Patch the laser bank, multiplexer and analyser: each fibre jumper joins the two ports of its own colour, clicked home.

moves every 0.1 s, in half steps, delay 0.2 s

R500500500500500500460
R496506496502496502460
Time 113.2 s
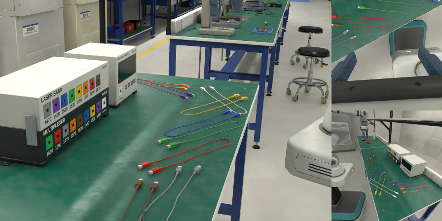C519 R543535565500600500564500577110e636476563

R490514491504488504460
R477534481506474506460
R464558470507462510460
R450578459507454514460
R442590453507448518460
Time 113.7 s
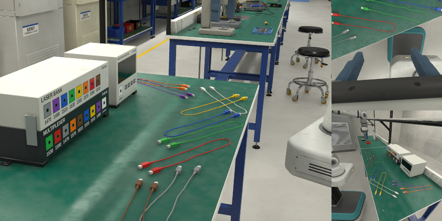C519 R539542561495600504549499587074e634476562

R437598449505446520465
R437600449503446520500
R437600449501448520500
R439598449499448520500
R439600449497450520500
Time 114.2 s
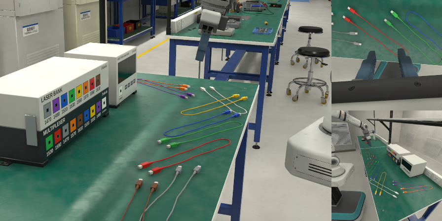C519 R522569547477597501502500600031e621478560

R439600451497450520500
R439602451495452520500
R438602453493452518500
R442600457493456516500
R446596459491460514500
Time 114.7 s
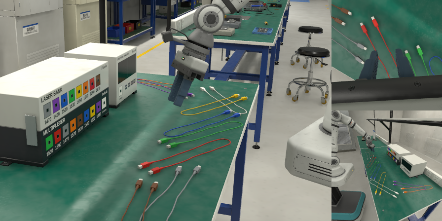C519 R506596533464592483457500590030e598485556

R454586463491466512500
R461574472493474510500
R473554481496484506500
R483536487498492504500
R492520494
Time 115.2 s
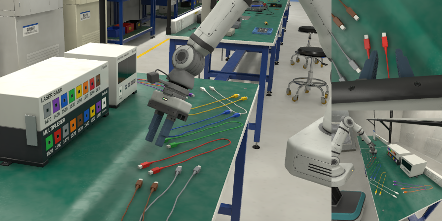C519 R495617524464587467433500575030e577497553

hold
hold
hold
hold
R493504490
R487512481
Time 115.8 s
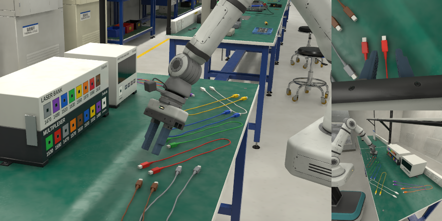C519 R494620523463587466433500574030e575499553

R487526481
R493532488
R496528494
R498518498
R498508500
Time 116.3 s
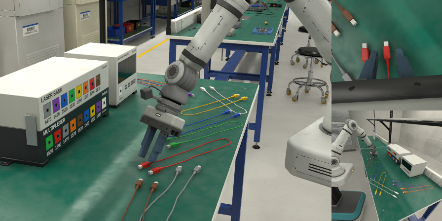C519 R491626520463587466433500574030e570503550

hold
hold
R502500500500500500470
hold
hold
R500498500
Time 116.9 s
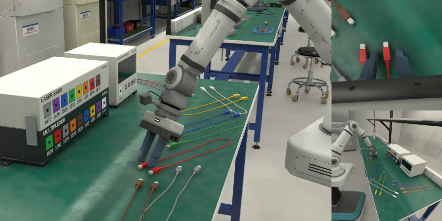C519 R491628519463587466433500574030e570504550

hold
hold
hold
hold
R498486500500502500500
R494468502500508500500
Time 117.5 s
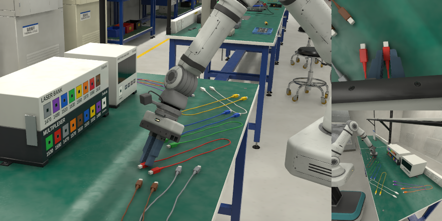C519 R491627519463587466433500574012e570504550

R482452505500518500500
R468444508500528500500
R457448510500534502500
R455458512500538502500
R451468513498540500500
